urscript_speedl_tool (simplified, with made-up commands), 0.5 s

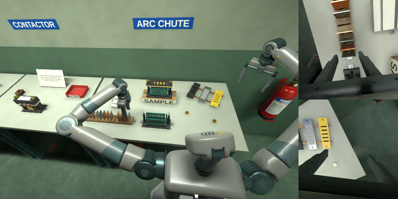R 612 646 696, 0 100 0, 73 0 -68, 128. L -204 812 640, 0 100 0, 14 0 99, 66. Base. Camera 923, -4 73 68, 100 6 0

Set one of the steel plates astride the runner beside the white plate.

right: speedl(in_tool([0.000, 0.000, 0.000, 0.00, 0.00, 0.00]), a=5)
right: rq_move(0)
left: speedl(in_tool([-0.002, -0.001, 0.020, 0.00, 0.00, 0.00]), a=5)
left: rq_move(124)
set_base([0.000, 0.000, 0.000])
